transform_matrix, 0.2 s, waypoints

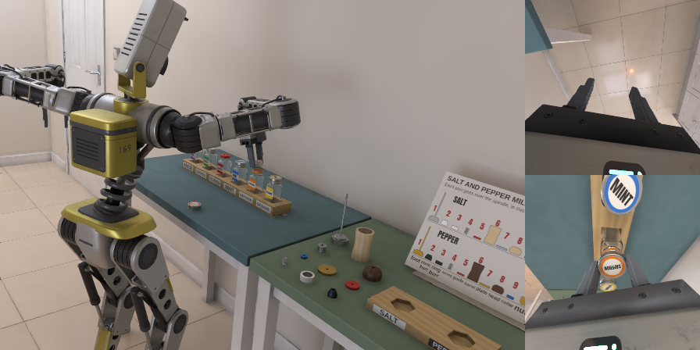R 441 -227 148, 0 -26 -97, 100 0 0, 45. L 215 594 163, 0 0 -100, -74 67 0, 63. Base. Camera -984 -1035 644, 83 45 -32, 50 -86 10
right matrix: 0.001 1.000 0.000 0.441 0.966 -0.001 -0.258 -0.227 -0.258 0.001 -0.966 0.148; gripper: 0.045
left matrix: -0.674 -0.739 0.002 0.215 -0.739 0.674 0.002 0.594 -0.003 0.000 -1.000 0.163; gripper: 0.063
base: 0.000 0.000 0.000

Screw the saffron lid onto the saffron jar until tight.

right matrix: 0.001 1.000 0.000 0.441 0.966 -0.001 -0.258 -0.227 -0.258 0.001 -0.966 0.146; gripper: 0.035
